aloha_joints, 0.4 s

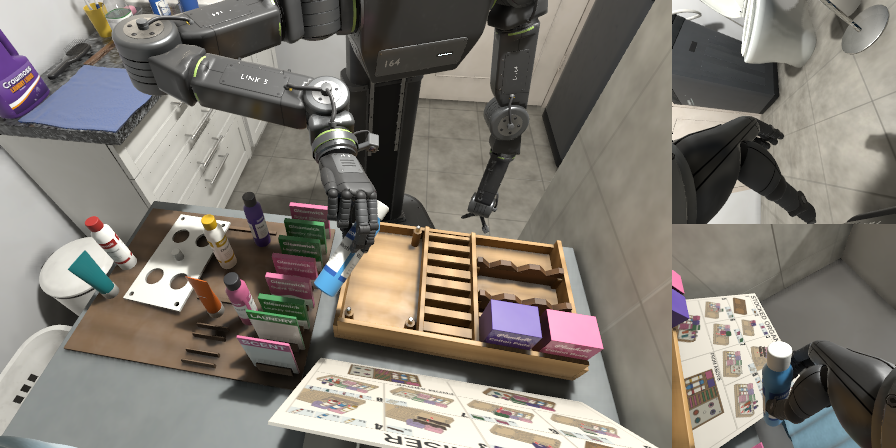R joints 99 72 -106 134 12 -64 72, 536 -260 1023, 58 -23 -78, 81 21 54, 27, tips 13 18 104, 20 59 106, 5 57 105, -9 36 47, -18 34 43. L joints 14 14 -108 21 66 -54 136, 83 318 392, -47 -15 -87, 25 -97 3, 81, tips 13 10 103, 18 -89 104, 3 -90 105, -11 -90 102, -24 -88 86. Torso joints 682. Base. Camera 822 -338 1428, -62 12 -78, 24 97 -4
[0.239, 0.236, -1.892, 0.372, 1.159, -0.944, 2.374, 1.00, 0.013, 0.010, 0.103, 0.018, -0.089, 0.104, 0.003, -0.090, 0.105, -0.011, -0.090, 0.102, -0.024, -0.088, 0.086, 1.728, 1.249, -1.858, 2.337, 0.209, -1.126, 1.249, 0.34, 0.013, 0.018, 0.104, 0.020, 0.059, 0.106, 0.005, 0.057, 0.105, -0.009, 0.036, 0.047, -0.018, 0.034, 0.043, 0.682, 0.000, 0.000, 0.000]

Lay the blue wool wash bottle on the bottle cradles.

[0.240, 0.237, -1.898, 0.376, 1.161, -0.943, 2.379, 1.00, 0.013, 0.010, 0.103, 0.018, -0.089, 0.104, 0.003, -0.090, 0.105, -0.011, -0.090, 0.102, -0.024, -0.088, 0.086, 1.753, 0.900, -1.887, 2.295, 0.218, -1.242, 1.094, 0.15, 0.015, 0.037, 0.100, 0.019, 0.049, 0.103, 0.005, 0.050, 0.102, -0.009, 0.036, 0.047, -0.017, 0.034, 0.044, 0.682, 0.000, 0.000, 0.000]
